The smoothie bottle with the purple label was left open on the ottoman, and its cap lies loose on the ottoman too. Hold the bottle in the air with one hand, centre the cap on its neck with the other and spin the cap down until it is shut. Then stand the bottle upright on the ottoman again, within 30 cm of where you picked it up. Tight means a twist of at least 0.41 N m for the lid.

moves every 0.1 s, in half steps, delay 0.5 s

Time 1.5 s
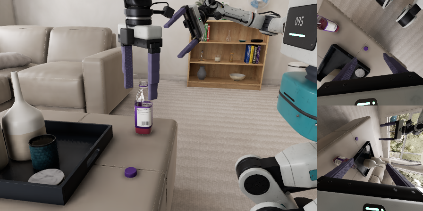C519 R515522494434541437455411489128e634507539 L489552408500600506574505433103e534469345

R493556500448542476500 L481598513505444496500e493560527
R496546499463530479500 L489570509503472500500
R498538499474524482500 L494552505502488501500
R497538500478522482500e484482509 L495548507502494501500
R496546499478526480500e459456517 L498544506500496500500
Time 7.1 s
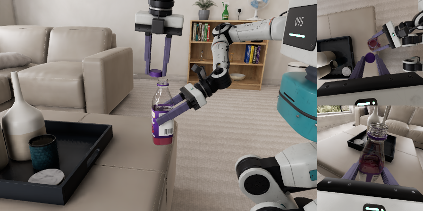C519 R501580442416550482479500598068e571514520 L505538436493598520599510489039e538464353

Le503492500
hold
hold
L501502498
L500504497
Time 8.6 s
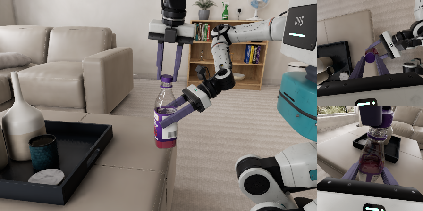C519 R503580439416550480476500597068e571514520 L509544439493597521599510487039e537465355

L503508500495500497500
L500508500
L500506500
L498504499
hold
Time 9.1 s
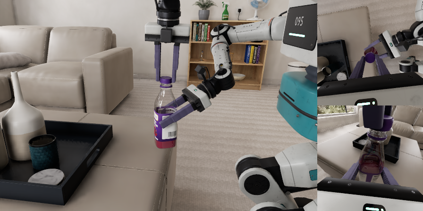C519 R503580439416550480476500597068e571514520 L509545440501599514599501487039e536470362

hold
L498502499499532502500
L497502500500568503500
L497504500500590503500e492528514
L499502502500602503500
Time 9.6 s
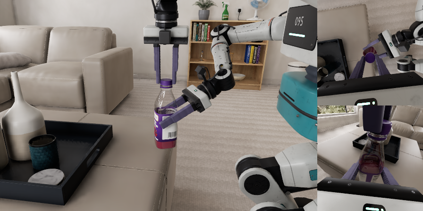C519 R503580439416550480476500597068e570514520 L509547440502599512599499487039e536470363

L499502502500606503500
L499504502500606503500e503522534
L499504502500606503500
L499502502500608503500
L500504500502608501500
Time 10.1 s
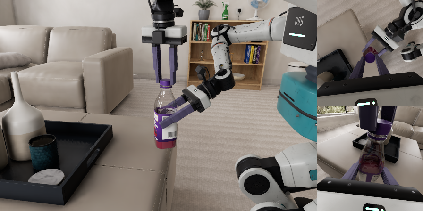C519 R503580439416550480477500597068e570514520 L509547440508599510580500440039e535476366

L499504502502606501500e512510532
L502502501500606503500
L502502501500608503500
L502504501500608500500
R500496500 L500504500500606500500e505498511
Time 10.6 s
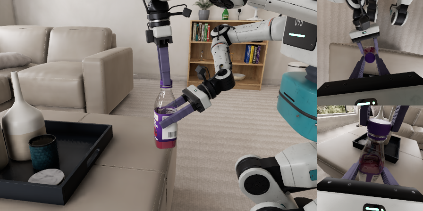C519 R503580439416550480477500597068e570514520 L509547440512599500494500400039e536483375

L500502500500606500500
L501502498502608501500
L501504498502608501500e489492480
L501504498500608500500
L501502498499606502500
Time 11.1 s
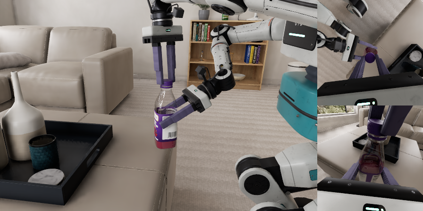C519 R503580439416550480476500597068e570514520 L509547441507599490413501450039e539483380

L501504498500606500500e488496472
L501504498500606500500
L501502498500602500500
L501502498500590500500e488502472
L501504498499578502500
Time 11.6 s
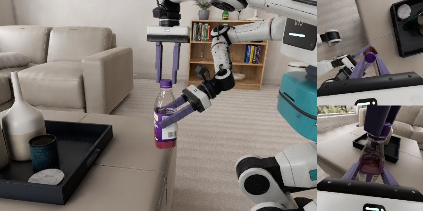C519 R503580439416550480476500597068e570514520 L509547441495599490411500545039e537482375

L501504498499564502500
L500504497500552500500
L500502497500540500500
L501502498499532502500
hold
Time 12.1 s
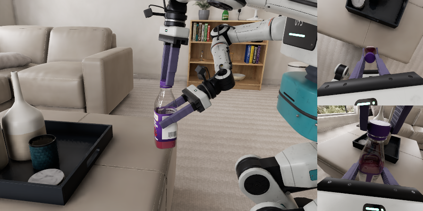C519 R502580439416550480477500597068e570514519 L509547440489599498479499598039e533482368

hold
L500502500498506499500
hold
hold
L501502498500514500500
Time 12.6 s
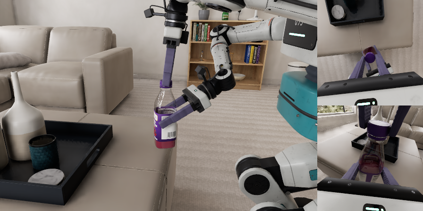C519 R502580439416550482479500598069e570514519 L509547440488599502515499599039e532483365

L501502498500522500500e499498492
L501502498500526500500
L501502498498528499500
hold
L503502500500512500500
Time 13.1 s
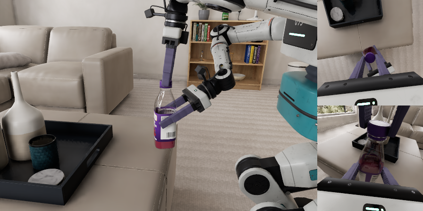C519 R502580439416550481478500598068e570514519 L509547440488599502517500599039e532483365

hold
L503502500
L503502500498508499516
hold
hold
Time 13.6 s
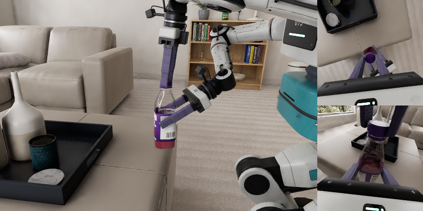C519 R503580439415550482479499598068e569515519 L509547440489599504531499595040e532483363

hold
L500496500
L500484500
R500498503 L500468497
R496498512500502500500 L498454482
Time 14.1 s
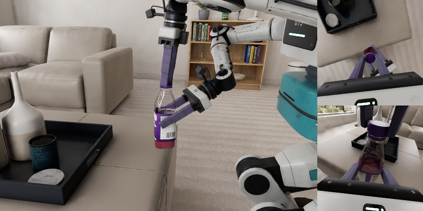C519 R503580438416550480477500597068e570514520 L509548440489599504532500595055e532483364

R489498529500506500500 L493448458500500500506
R477500554499512502500 L488462433e495476438
R468500578499518502500 L485482416500500500531e493484419
R464502590502520501500 L484492408e494496411
R462500593502520501500 L482494407498500499540e498502416
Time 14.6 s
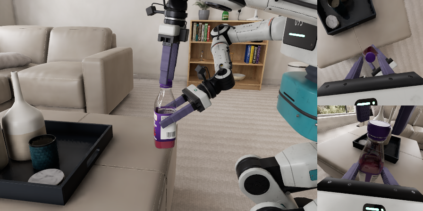C519 R502580439416550480476500597068e571514520 L509543439489599504534500594055e532481362

R461500597500522503500 L484496408498500499532e503502419
R461498597500522503500 L485496414498500499526
R463500596500520503500 L488496430
R461500595500520503500 L492498453
R463500596502522504500e508494506 L497500476
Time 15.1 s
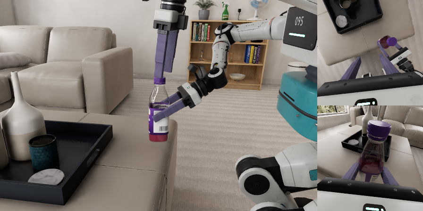C519 R495581458414550491490500599068e578512526 L505536419489599505534499594094e530478341

R464504590502520504500e505498503
R473522574500516503500e500512497
R482544551499512502500e493522493
R491548523e488524489 L500500500
R499546504
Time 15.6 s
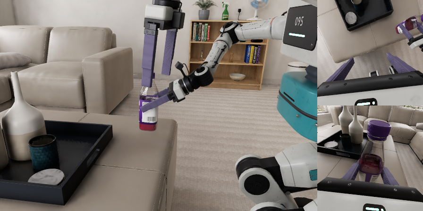C519 R484581484413548508509500600068e583511529 L502535401489599505534499594128e532479327

R503528500
R501514498500500500536
hold
hold
hold
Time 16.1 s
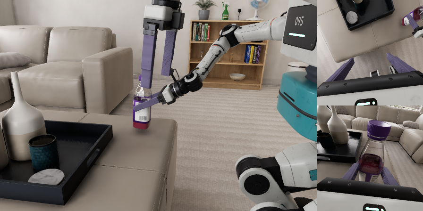C519 R479591498413546518520500598068e581516528 L502536401490599504534500594128e532479327

hold
hold
hold
hold
hold
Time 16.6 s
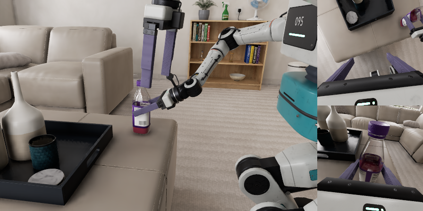C519 R478593498413546518520500598100e581517527 L502535401489599504534500594128e532479327

R517496497500500500505
R536490494500500500517
R557482488
R574476485500500500513
R581468486
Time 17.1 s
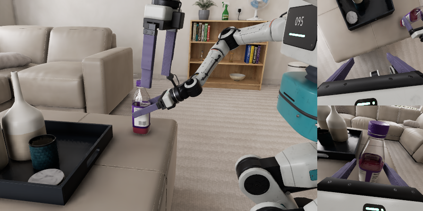C519 R479594498413546518520500598104e581517527 L502535401489599504534500594128e532479327

R582460484
R579452484e550478523
R574448485
R557456488
R539470493
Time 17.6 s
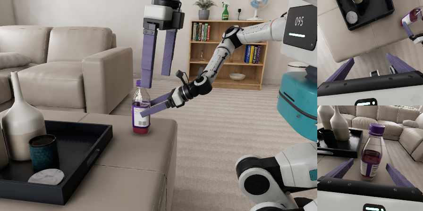C519 R493589495413546518520500598128e591515533 L502535401490599504534500594128e532479327

R519486497
hold
hold
hold
hold
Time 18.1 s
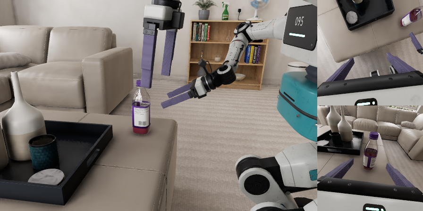C519 R512577492413546518520500598128e603511538 L502535401490599504534500594128e532479327

hold
hold
hold
hold
hold
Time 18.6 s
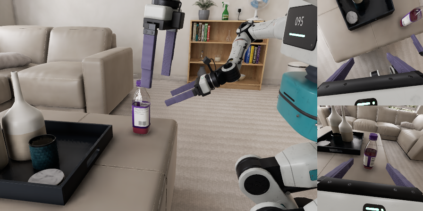C519 R513576491413546518520500598128e604511538 L502535401489599504534500594128e532479327

hold
hold
hold
hold
hold
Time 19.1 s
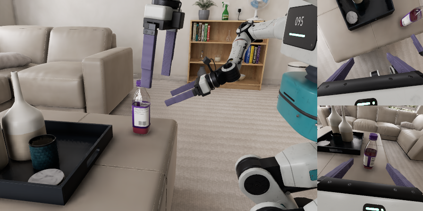C519 R513576491413546518520500598128e604511538 L502535401489599504534500594128e532479327

done
